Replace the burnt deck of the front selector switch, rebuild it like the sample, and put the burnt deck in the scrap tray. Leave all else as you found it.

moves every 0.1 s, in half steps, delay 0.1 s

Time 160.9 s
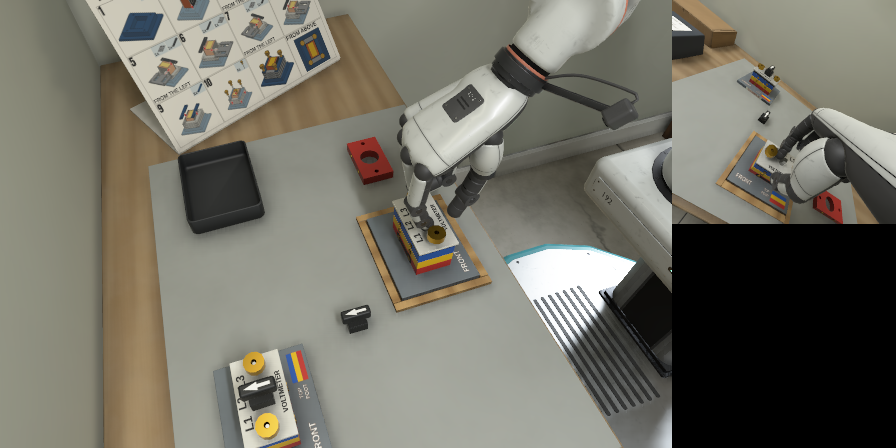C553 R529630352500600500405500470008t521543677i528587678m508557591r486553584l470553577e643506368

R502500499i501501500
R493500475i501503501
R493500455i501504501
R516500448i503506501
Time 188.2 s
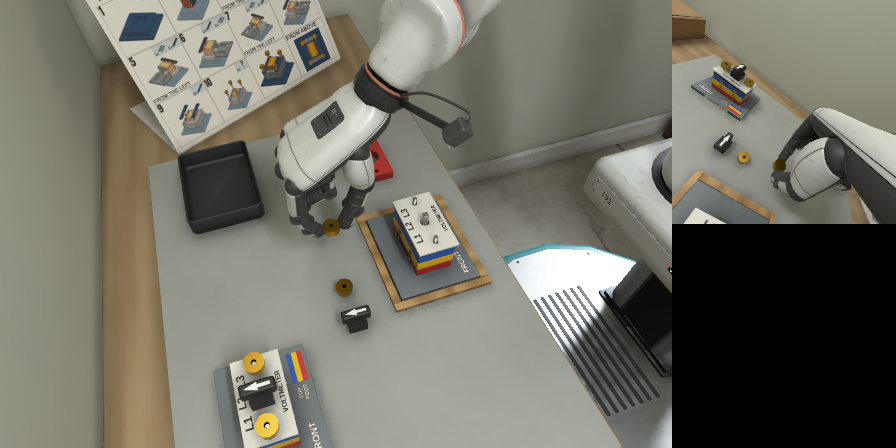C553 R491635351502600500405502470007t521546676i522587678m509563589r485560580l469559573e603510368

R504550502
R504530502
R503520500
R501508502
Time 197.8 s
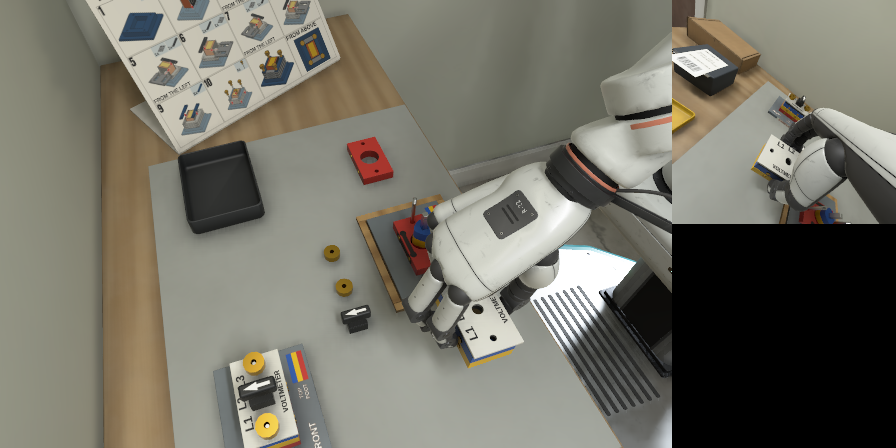C553 R533631311500600501405501470048t521531676i534600678m509600678r486560579l469559572e634505369

R501550502
R501546502
R502540503
R500532503
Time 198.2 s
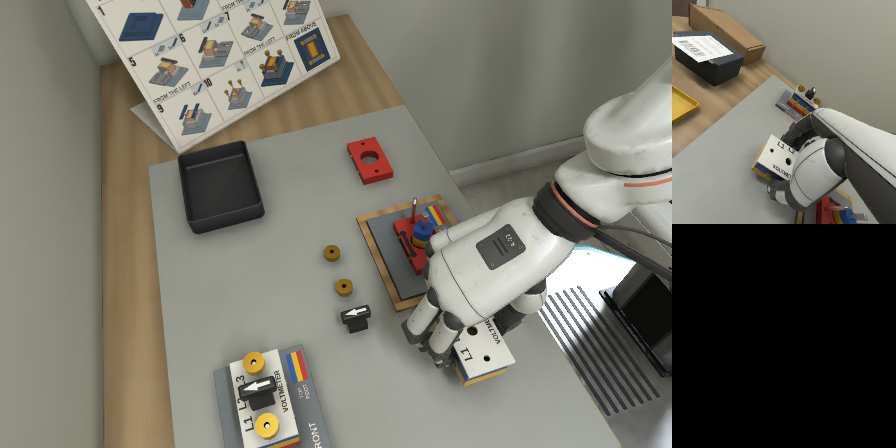C553 R533643311501600500405501470048t521531676i534600678m509600678r486560579l469559572e624506363

R500524503
R501516502
R501506502
hold
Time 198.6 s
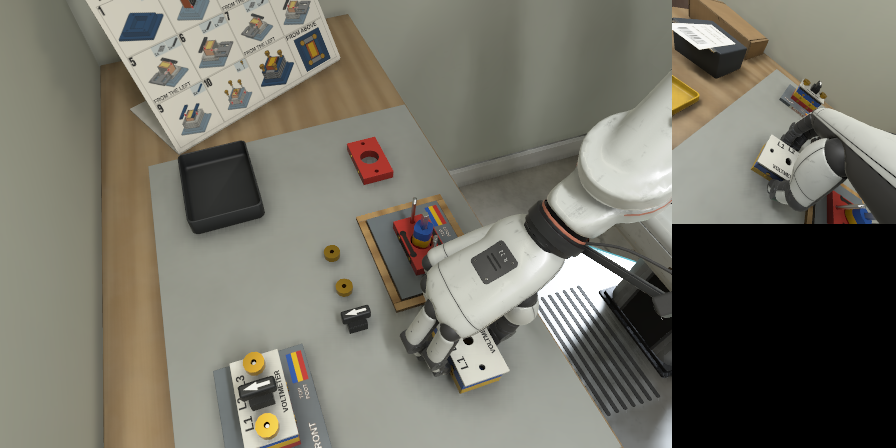C553 R533648311501600500405500470048t521531676i534600678m509600678r486560579l469559572e621506361

hold
Rm500491498r499501500
Rt501509499i499495499m500496499
R501498502t500499500i500501500m499500500r501500500
R501496502m500501500r501500500
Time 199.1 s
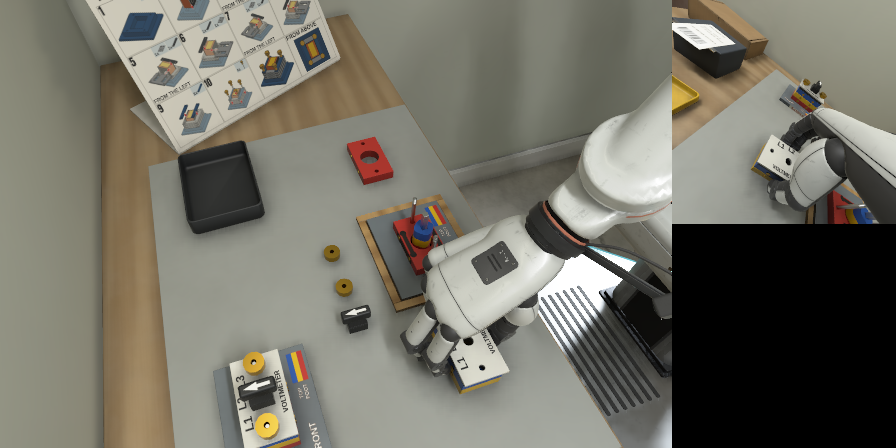C553 R533648311500600500405500470050t521529677i534601678m508601678r486561579l469559572e621506361

R501496502t500499500i500501500m500502500
R501494502t500499500i500502500m500502500
R501494502t500497500i500503500m500503500
R501492502t500491500i500510500m500508500r499498505l500499502
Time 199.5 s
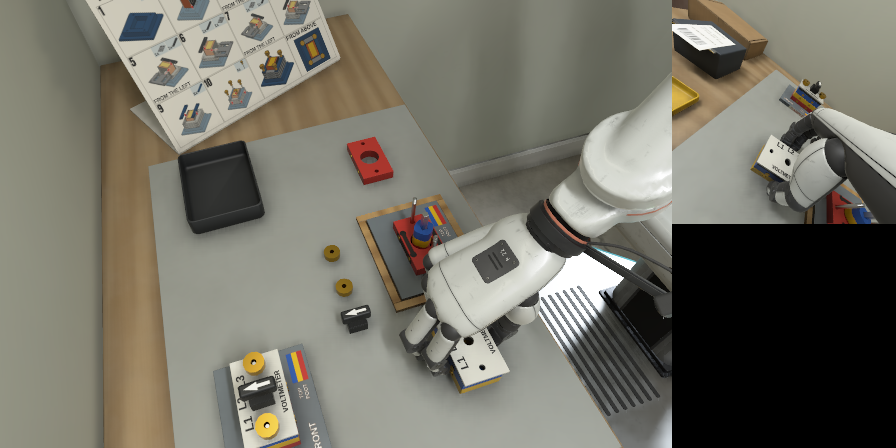C553 R533648311500600500405500470055t521527677i534604678m508604678r487561579l469559572e622506362

R501488502t500491500i500511500m500511500l501497508
R501476502r500496506l500498505
R501468502r500499507l501497505
R500460503r500500506l501498504
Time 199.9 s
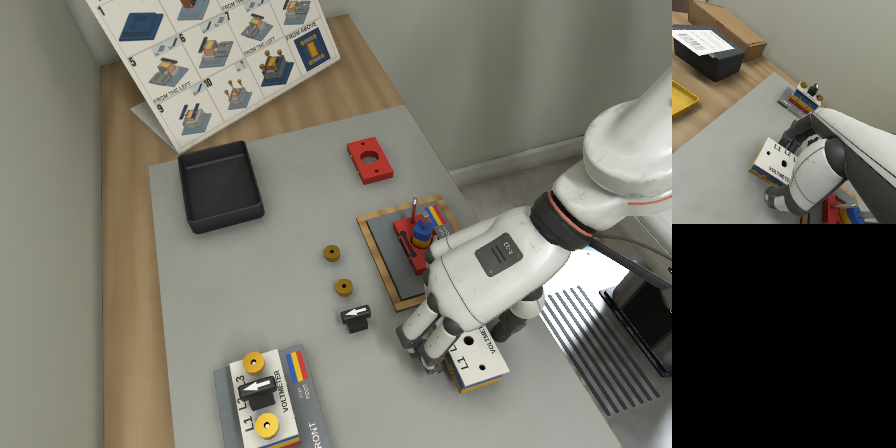C553 R534643311500600499405500470075t521519677i534614678m508615678r486557587l469556579e626506364

R498454501r500501505
R500452500r500500503l501500503
R499444508r500500503
R497434522502500499500l500501502
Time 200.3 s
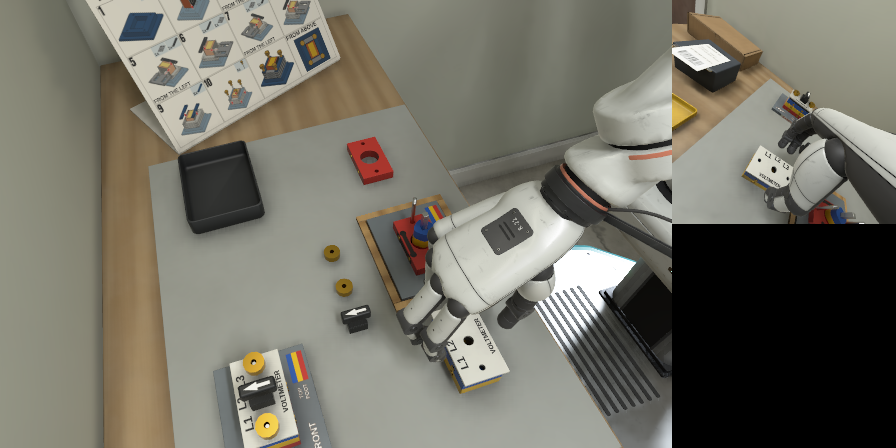C553 R533632312500600500405500470075t521518677i534615678m508615678r486557593l470555583e634505369

R490438543
R485458569
R479480589
R477492598
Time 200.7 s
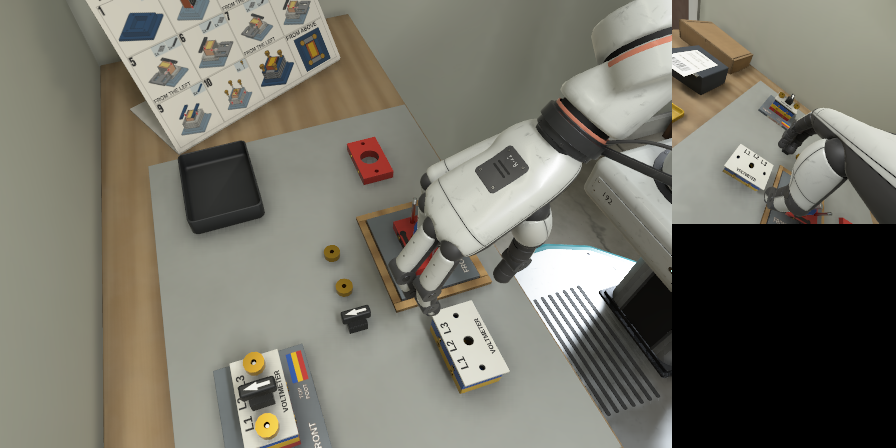C553 R530623325500600499404500470075t521518677i534615678m508615678r486557594l470556584e643506372

R477498598
R476500601501502502500
R477506598
R479516589
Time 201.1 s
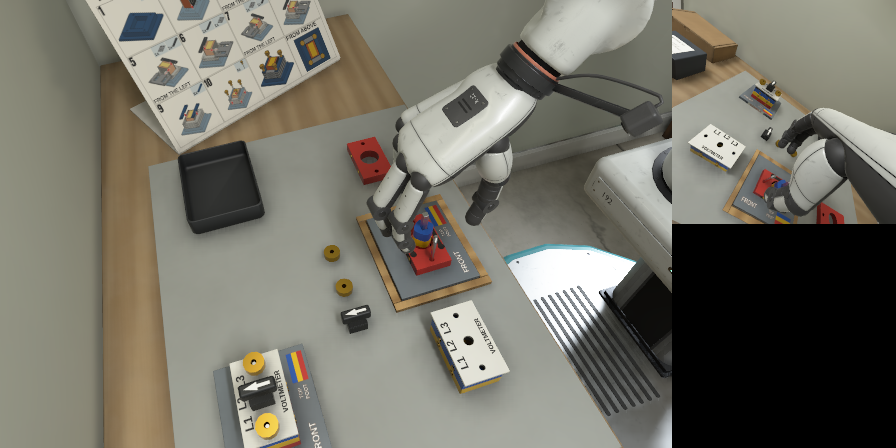C553 R525622346500600499404499471075t521518677i534615678m508615678r486557594l470556584e644506369

R483534571
R490560543
R498576517
R501572504
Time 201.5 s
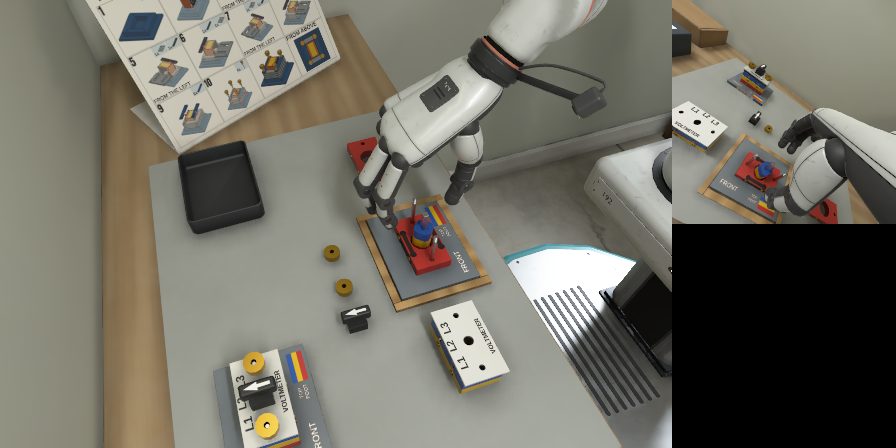C553 R522634356500600499404500471075t521518677i534615678m508615678r486557594l470556584e633505368

R503560500
R504550499
R503536500
R503520500
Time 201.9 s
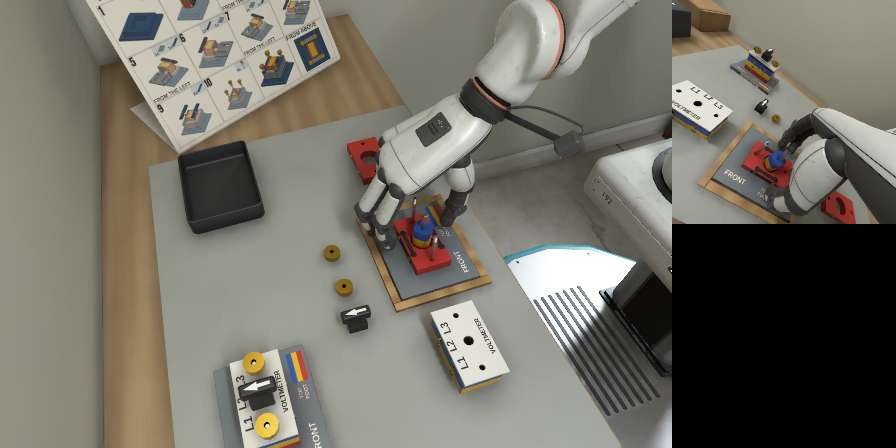C553 R522645357500600500404500471075t521518677i534615678m508615678r486557594l470556584e623506369

R502506499500502500500
hold
Rm501500500
hold
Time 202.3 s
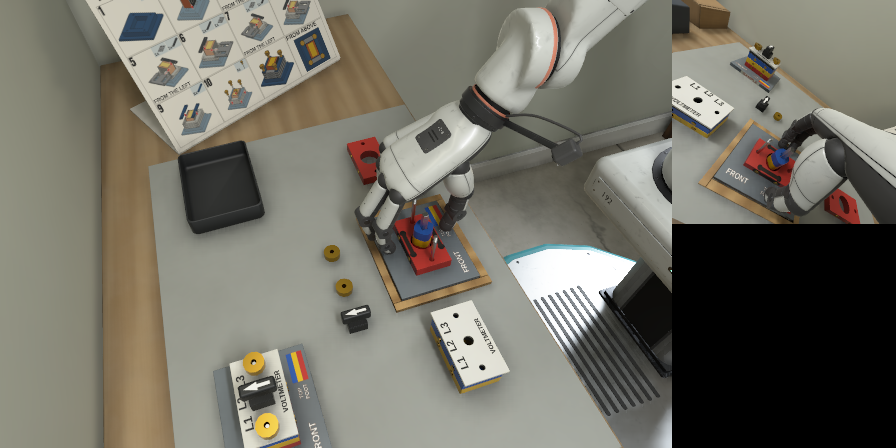C553 R523646356500600500404500472075t521518677i534614678m509615678r486557594l470556584e623506369

Rt500505500i500495500m500495500
hold
Rt500505500i500495500m500495500
Rt500504500i500494500m500495500
R501500502t500504500i500494500m500495500
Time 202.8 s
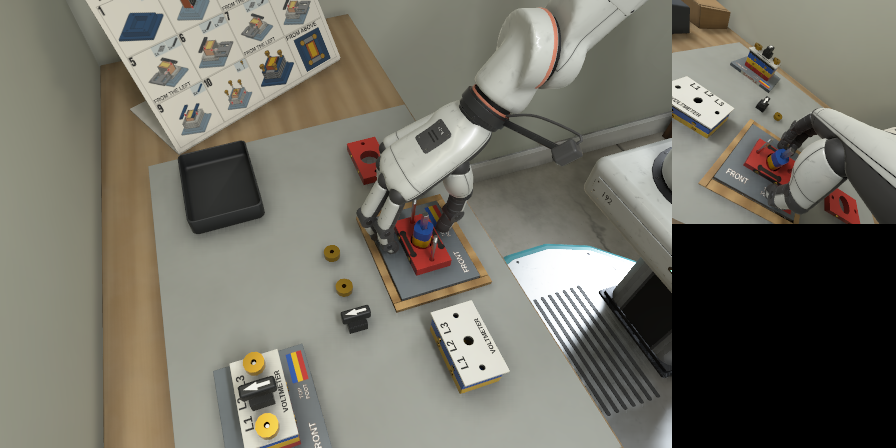C553 R523646356500600500404500472063t521524677i534608678m509608678r486557594l470556584e623506369

Rt500504500i500494500m500495500
Rt500504500i500494500m500495500
Rt500504500i500494500m500495500
Rt500504500i500494500m500495500
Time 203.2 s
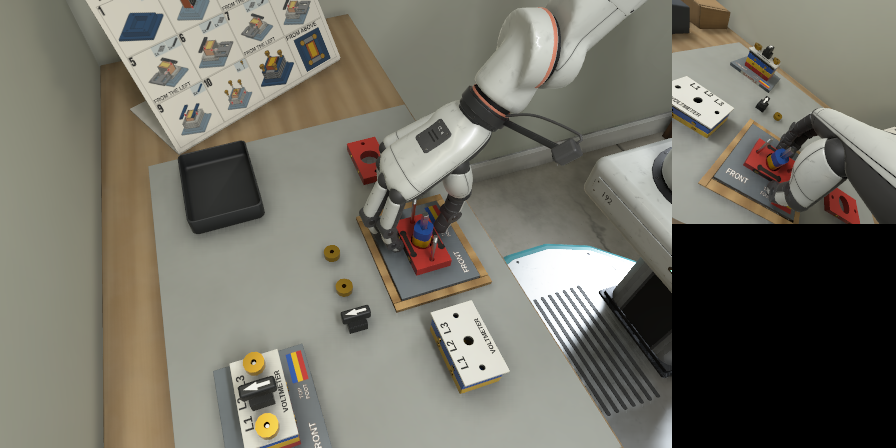C553 R523646356500600500404500472052t521528677i534601679m509602678r486557594l470556584e623506369

Rt500504499i500497499m500498499r500500499
Rt501513497i499493498m500495498r500500496l501500497
Rt502523495i498489497m500491497
R500490500t502525495i498487497m500489497r500500496l501501496
R500474500i499486497m499488497r500500496l501501496
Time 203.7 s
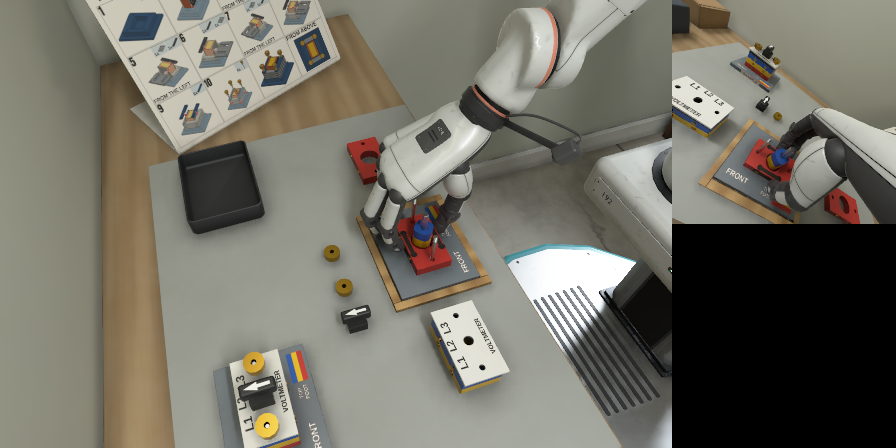C553 R523646356500600500404500472049t521531676i534600678m509601678r486557591l470556582e623506369

R500458500t502524495i499486497r500500496
R500448500r500501496l500501497
R500442500r499501496l500501497
R501440502
